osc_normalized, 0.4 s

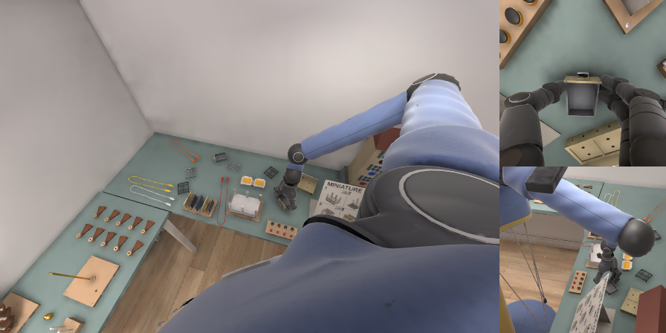R 421 -429 31, 0 0 -100, 100 -2 0, 55, tips 0 -39 176, 15 39 178, -15 38 178. Base. Camera 120 -46 936, 53 -29 -79, -49 -87 0

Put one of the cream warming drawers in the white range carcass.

[-0.004, -0.001, 0.037, 0.000, 0.000, 0.000, 0.47, 0.000, 0.000, 0.000, 0.000, 0.000, 0.000, 0.000, 0.000, 0.000, 0.000, 0.000, 0.000]
